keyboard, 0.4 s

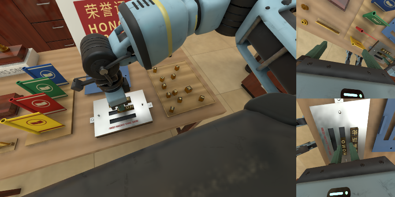R -102 366 202, 0 100 1, -40 -1 91, 23. L -437 193 105, 0 100 0, 85 0 53, 110. Base. Head -20 58. Camera 425, 0 85 53, 100 0 0

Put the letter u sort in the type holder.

R> d53 r1 w49 q36
